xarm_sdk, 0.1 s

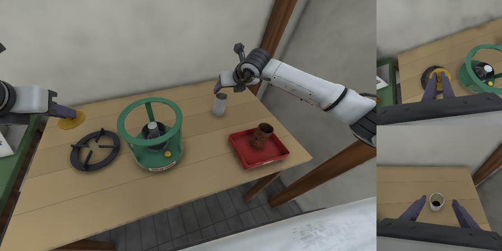R 653 -306 166, 60 -7 -80, -11 -99 0, 85. L 522 256 271, 57 -8 -82, -15 -99 -1, 14. Base. Head -13 50. Camera 145 -17 584, 63 -14 -77, -22 -98 0
right.set_servo_cartesian([652.8, -306.3, 165.5, -180.0, -37.2, -6.5])
right.set_gripper_position(564)
left.set_servo_cartesian([522.3, 256.0, 270.7, -179.3, -34.9, -9.1])
left.set_gripper_position(95)
base.move(0.0, 0.0, 0.0)
head.move(-12.8, 50.0)

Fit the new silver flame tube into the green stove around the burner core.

right.set_servo_cartesian([661.0, -302.3, 158.2, -180.0, -37.7, -5.7])
left.set_servo_cartesian([522.1, 256.0, 270.8, -179.3, -34.9, -9.1])
left.set_gripper_position(0)
base.move(0.1, 0.0, 0.0)
head.move(-12.7, 49.9)
